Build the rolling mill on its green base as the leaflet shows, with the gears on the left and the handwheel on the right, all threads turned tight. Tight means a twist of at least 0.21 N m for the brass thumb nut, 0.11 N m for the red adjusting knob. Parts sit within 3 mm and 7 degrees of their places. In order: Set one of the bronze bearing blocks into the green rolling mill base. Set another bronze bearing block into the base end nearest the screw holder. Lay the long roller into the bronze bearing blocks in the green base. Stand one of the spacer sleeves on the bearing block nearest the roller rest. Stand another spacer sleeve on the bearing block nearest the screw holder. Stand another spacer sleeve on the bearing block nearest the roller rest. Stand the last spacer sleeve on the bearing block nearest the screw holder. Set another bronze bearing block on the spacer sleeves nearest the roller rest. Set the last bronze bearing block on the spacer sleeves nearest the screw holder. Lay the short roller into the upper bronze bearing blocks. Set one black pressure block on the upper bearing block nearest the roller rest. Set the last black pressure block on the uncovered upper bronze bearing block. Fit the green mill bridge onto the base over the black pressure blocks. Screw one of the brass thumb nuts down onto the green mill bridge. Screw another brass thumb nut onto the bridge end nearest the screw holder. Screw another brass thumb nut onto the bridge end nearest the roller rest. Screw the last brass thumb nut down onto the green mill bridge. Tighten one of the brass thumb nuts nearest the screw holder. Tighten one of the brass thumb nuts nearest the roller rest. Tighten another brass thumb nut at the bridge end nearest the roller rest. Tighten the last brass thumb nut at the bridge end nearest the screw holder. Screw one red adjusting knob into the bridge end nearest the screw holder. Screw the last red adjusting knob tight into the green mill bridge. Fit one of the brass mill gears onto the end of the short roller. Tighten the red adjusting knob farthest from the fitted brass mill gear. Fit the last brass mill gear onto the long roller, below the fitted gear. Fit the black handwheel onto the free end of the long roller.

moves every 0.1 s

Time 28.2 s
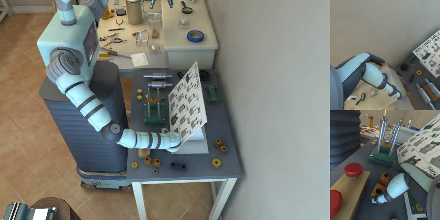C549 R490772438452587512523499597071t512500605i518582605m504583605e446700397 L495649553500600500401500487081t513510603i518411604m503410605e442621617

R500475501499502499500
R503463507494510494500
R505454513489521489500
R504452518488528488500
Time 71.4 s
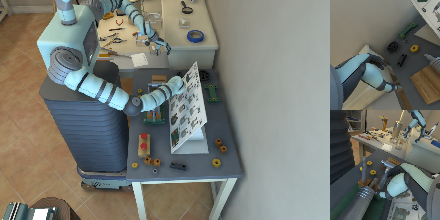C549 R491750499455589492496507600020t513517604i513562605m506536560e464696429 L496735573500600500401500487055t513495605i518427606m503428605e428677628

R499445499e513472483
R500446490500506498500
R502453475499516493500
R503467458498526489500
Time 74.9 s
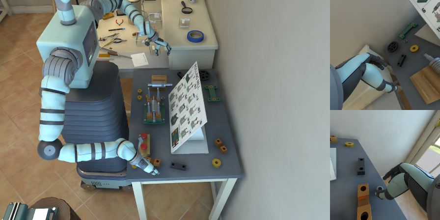C549 R487768392536588529562501422023t513515604i513564605m506537562e388706382 L496735572500600500401500487055t513495605i518427606m503428605e428677628

R498518500
R499515500
R499509501
R499504500
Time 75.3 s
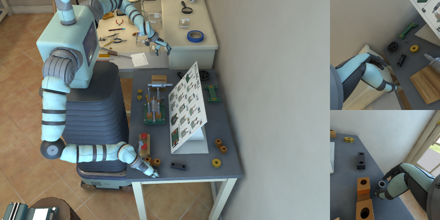C549 R487774392536588530562501422023t513515604i513564605m506537562e388710385 L496735572500600500401500487055t513495605i518427606m503428605e428677628

R499500500
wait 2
Rt500503500i500498500
Rt500505500i500495500
hold
Rt499504500i499495500
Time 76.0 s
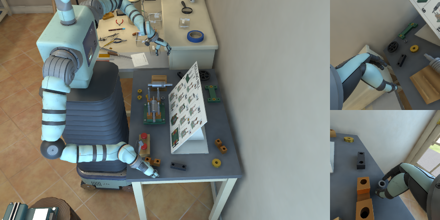C549 R487775392536588529562501422018t513518604i513561605m506537562e388710385 L496735572500600500401500487055t513495605i518427606m503428605e428677628

Rt499504500i499495500
Ri500495500
Rt500504500i500494500
Rt500504500i500494500
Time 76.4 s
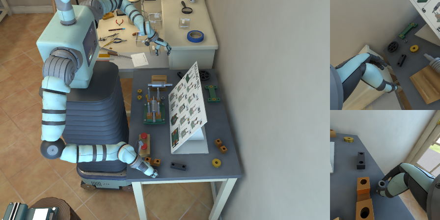C549 R487775392537588529562501422011t513522604i513555606m506537562e388710385 L496735573500600500401500487055t513495605i518427606m503428605e428677628

Rt500504500i501494500
Rt500501500i500497499
Rt500505499i501493498
Rt501511497i502489496m500500497
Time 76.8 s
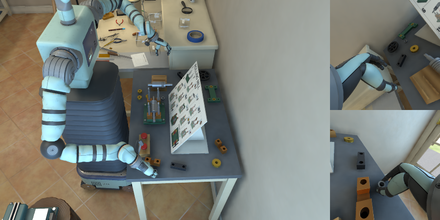C549 R487775392537588529562501422008t513523605i513552606m506537562e388710385 L496735572500600500401500487055t513495605i518427606m503428605e428677628

Rt501514496i502487495
Rt501511496i502489496
Rt501508498i501493498m500500497
Rt500507499i501494499
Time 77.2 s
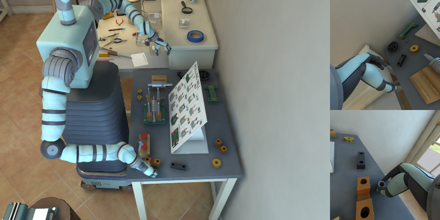C549 R487775393536588529562501422007t513524604i513551605m506537559e388710385 L496735573500600500401500487055t513495605i518427606m503428605e428677628

Rm500500497
R499497500
R499486500i501493498m500500498
R500473502t501507498
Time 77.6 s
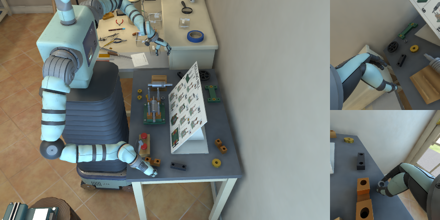C549 R487772392536588529562501422008t513524605i513552606m506537556e388709384 L496735572500600500401500487055t513495605i518427606m503428605e428677628

R500462510500501501500e499487489
R500456520500501502500i501492498e502489491
R499459535500502504500t501509497i501491497m500500499e507501500
R498465547500504505500t501510497i501490496e513516512
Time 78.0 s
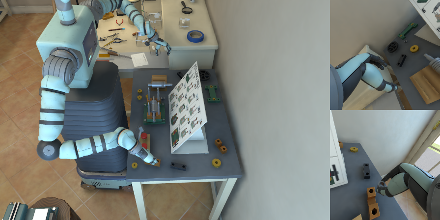C549 R487755401534590529560503420008t513524604i513551606m506537555e388706382 L496735572500600500401500487055t513495605i518427606m503428605e428677628

R497472554500506504500t501512497i502488496m500501498e517530526
R496476557499508503500t501513496i502488496e520538539
R494476558498510501500t501515496i502487496
R493475558497511499500i502486495
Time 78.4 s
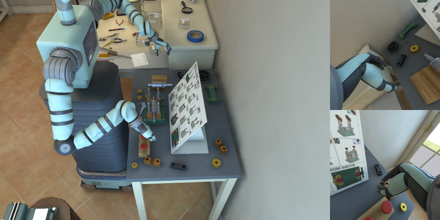C549 R485744426533591523550504413008t513525604i513551605m506538553e396721398 L496735572500600500401500487055t513495605i518427606m503428605e428677628

R491475557497511497500t502514496
R490475557497509497500e513524572
R490478555499507497500e511515565
R491480551500505497500e507508558
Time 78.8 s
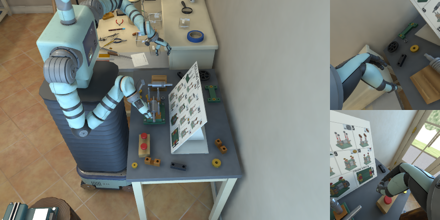C549 R482735447539591515538499408007t513525604i513551606m506538553e402733429 L496735573500600500401500487055t513495605i518427606m503428605e428677628

R491485544501503498500e504503546
R492490537502501498500
R494496527503500498500t501512497i502488496
R495502519t500507498i501492498
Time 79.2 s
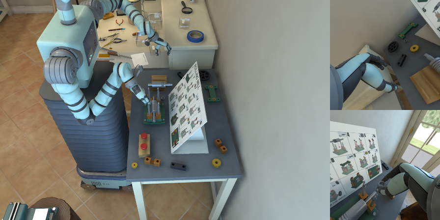C549 R479730466543589515534499406007t513525604i513551606m506538553e402733445 L496735573500600500401500487055t513495605i518427606m503428605e428677628

R497505510t500506498i501493498
R498504502501499500500m500500501
R499502499
R499501499
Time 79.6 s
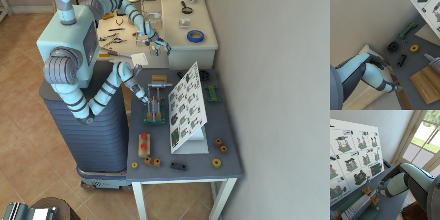C549 R478732470543589516535500406008t513524604i513551606m506538553e402733446 L496735573500600500401500487055t513495605i518427606m503428605e428677628

hold
R499500499
hold
hold
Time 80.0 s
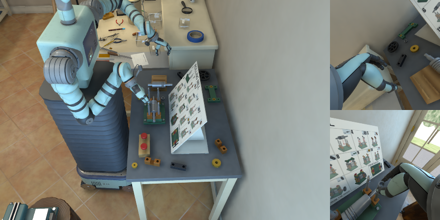C549 R478732470543589516535500406008t513524604i513551606m506538554e402733445 L496735573500600500401500487055t513495605i518427606m503428605e428677628

hold
hold
hold
R499498498
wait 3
R498500499
